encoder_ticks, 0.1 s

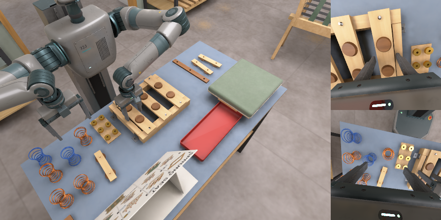R joints 127 65 -101 125 -65 99 -119, 434 -340 1052, 0 0 -100, 0 100 0, 128. L joints 110 5 -105 104 107 -73 92, 487 -84 917, 0 0 -100, -3 -100 0, 72. Torso joints 611. Base. Camera 1018 -389 1771, -41 41 -82, 73 68 -2
3488,2784,895,3474,1310,3173,695,128,3305,2102,852,3235,3267,1220,3097,72,611,0,0,2048

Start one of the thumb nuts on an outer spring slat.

3488,2784,895,3474,1310,3173,695,128,3309,2102,856,3232,3273,1216,3095,72,611,0,0,2048
